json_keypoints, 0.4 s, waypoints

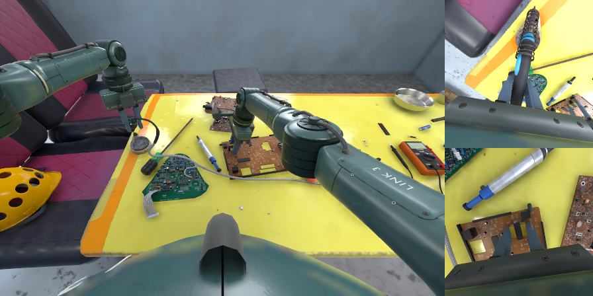R 604 -41 618, -4 18 -98, 98 17 0, 30. L 579 276 744, -22 -5 -97, 55 -83 -8, 24. Base. Head 0 48. Camera 108 0 1163, 67 0 -74, 0 -100 0
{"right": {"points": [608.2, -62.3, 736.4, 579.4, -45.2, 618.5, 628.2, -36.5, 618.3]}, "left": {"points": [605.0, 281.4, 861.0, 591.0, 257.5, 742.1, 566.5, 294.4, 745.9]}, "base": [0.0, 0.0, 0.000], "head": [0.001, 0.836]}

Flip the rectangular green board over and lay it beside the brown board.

{"right": {"points": [608.1, -62.1, 736.5, 593.8, -42.6, 618.5, 613.6, -39.1, 618.4]}, "left": {"points": [596.7, 294.5, 861.4, 584.3, 269.3, 744.3, 573.0, 285.8, 743.7]}, "base": [-0.1, 0.0, 0.000]}
